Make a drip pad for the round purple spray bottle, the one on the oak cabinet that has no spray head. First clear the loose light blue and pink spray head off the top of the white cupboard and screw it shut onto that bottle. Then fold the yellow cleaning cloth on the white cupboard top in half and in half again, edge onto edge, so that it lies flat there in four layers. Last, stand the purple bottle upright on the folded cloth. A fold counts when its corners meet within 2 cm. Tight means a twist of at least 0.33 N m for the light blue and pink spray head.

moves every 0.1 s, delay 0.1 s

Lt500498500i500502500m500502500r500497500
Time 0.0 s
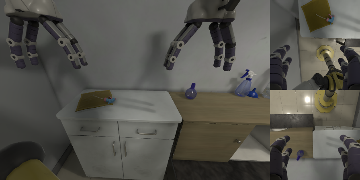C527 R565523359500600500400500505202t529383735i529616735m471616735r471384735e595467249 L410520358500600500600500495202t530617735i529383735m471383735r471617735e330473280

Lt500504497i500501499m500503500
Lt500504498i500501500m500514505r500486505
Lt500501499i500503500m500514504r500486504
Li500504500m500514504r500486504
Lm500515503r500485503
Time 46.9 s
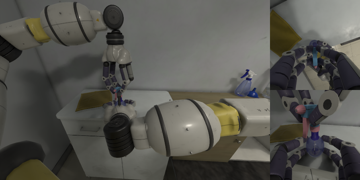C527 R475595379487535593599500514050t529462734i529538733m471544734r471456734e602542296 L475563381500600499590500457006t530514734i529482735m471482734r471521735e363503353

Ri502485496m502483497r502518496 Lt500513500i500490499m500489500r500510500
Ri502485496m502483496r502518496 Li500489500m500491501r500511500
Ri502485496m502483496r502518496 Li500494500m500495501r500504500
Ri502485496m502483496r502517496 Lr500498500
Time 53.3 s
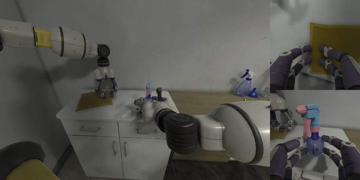C527 R519588377486535593599500515050t529462733i529538733m471544734r471456734e644538274 L443600429500600501405500468030t530528735i529472734m471472735r471528735e362492345

Ri502485496m502483496r502518495
Ri502485496m502483496r502518495
Ri502485496m502483496r502518495 Lt500495500i500505500m500505500r500495500
Ri502485496m502483496r502518496 Li500506500
Ri502485496m502483496r502518496 L500502500t500494500i500506500m500505500r500495500
Ri502485496m502483496r502518495 Lt500494500i500506500m500505500r500495500
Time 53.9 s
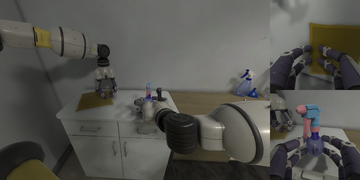C527 R519588377486535593599500515050t529462733i529538733m471544734r471456734e644538274 L443600429500600501405500468021t530523735i529477735m471476735r471524735e362493345

Ri501485496m502483496r502518495 Lt500495500i500506500m500505500r500495500
Ri501485496m502483496r501518495 L500502500t500494500i500506500m500505500r500495500
Ri501485496m501482495r501518495 Lt500494500i500506500m500505500r500495500
Ri501485496m501482495r501518495 Lt500494500i500505500m500505500r500495500
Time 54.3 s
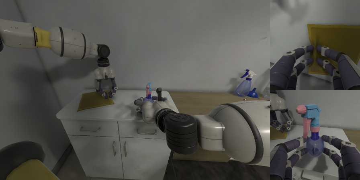C527 R519588377486535593599500515050t529462733i529538733m471544734r471456734e644538275 L443600429500600501405500468007t530516735i529484735m471482735r471519735e362493345

Ri501485496m501483496r501518495 Lt500494500i500506500m500505500r500495500
Ri501485496m501483496r501518495 L500503500t500494499i500506499m500506499r500494499
Ri501485496m501483496r501518495 Lt500498499i500502499m500507499r500493499
Ri501485496m501483496r501518495 L500503500t500494497i500508497m500507497r500493497
Ri501485496m501483496r501518495 Lt500487494i500518492m500517492r500483492
Ri501485496m501483496r501518495 L499502500t500480491i500527487m500526487r500473487
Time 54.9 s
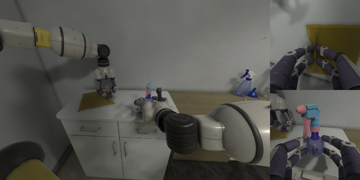C527 R519588377486535593599500515050t529462733i529538733m471544734r471456734e644538275 L443600429500600501405500468002t530513736i529486736m471484736r471517736e362492345

Ri501485496m501483496r501518495 Lt500478490i500530486m500526488r500472487
Ri501485496m501483496r501518495 L500502500i500530486r500473487
Ri501485496m501483496r501518495
Ri501485496m501483496r501518495
Ri501485496m501483496r501518495
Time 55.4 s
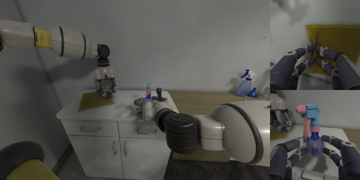C527 R519588377486535593599500515050t529462733i529538733m471544734r471456734e644538274 L442600429500600500405500468000t530512735i529486735m471488734r471514734e362493345

Ri501485496m501483496r501518495 L501501500
Ri501485496m501483496r501518495 L504498498
Ri501485496m501483496r501518495 L508494494m500525488
Ri501485496m501483496r501518495 L515493489500503500500
Ri501485496m501483496r501518495 L520494486500506500500
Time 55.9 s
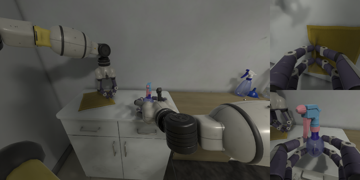C527 R519588377486535593599500515050t529462733i529538733m471544734r471456734e644538274 L445598427500600500405500468000t530512735i529486735m471488734r471514734e363491344

Ri501485496m501483496r501518495 L522497484500508500500
Ri501485496m501483496r501518495 L524499483500510500500e507498502
Ri501485496m501483496r501518495 L525499482499511500500
Ri501485496m501483496r501518495 L525500482499511500500
